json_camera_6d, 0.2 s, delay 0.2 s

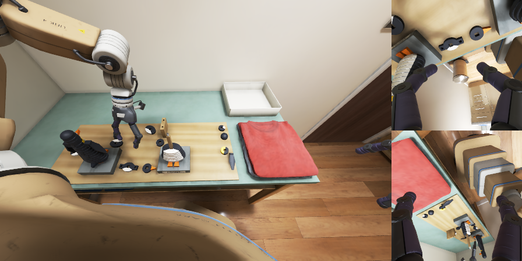R 406 95 298, -28 59 75, -50 58 -64, 126, tips 0 -74 146, 0 74 147. L -260 40 498, -17 84 51, 89 35 -28, 63, tips 0 40 146, 0 -39 146. Base. Head 20 52. Camera 1359, 0 -61 -79
{"right": {"position": [0.406, 0.095, 0.298], "rotation": [0.820, 0.557, -0.133, -0.498, 0.581, -0.644], "gripper": 0.126, "thumb": [0.000, -0.074, 0.146], "index": [0.000, 0.074, 0.147]}, "left": {"position": [-0.260, 0.040, 0.498], "rotation": [0.413, -0.408, 0.815, 0.895, 0.349, -0.279], "gripper": 0.063, "thumb": [0.000, 0.040, 0.146], "index": [0.000, -0.039, 0.146]}, "base": [0.000, 0.000, 0.000], "head": [0.351, 0.907]}

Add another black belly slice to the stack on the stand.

{"right": {"position": [0.406, 0.094, 0.299], "rotation": [0.821, 0.556, -0.134, -0.498, 0.581, -0.644], "gripper": 0.126, "thumb": [0.000, -0.074, 0.146], "index": [0.000, 0.074, 0.147]}, "left": {"position": [-0.270, 0.012, 0.572], "rotation": [-0.133, -0.476, 0.870, 0.989, -0.115, 0.088], "gripper": 0.063, "thumb": [0.000, 0.040, 0.146], "index": [0.000, -0.040, 0.146]}, "base": [0.000, 0.000, 0.000], "head": [0.348, 0.907]}
